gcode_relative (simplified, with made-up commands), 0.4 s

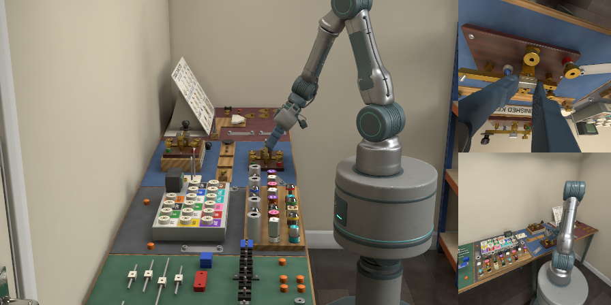R 361 -255 837, 53 6 -85, 16 97 17, 29. Base. Camera 793 2130 1626, -11 -94 -32, -99 12 -1

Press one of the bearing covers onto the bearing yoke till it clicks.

G91 G1 X-0.1 Y-0.6 Z-8.1 A0.0 B-0.4 C0.5 S0.4
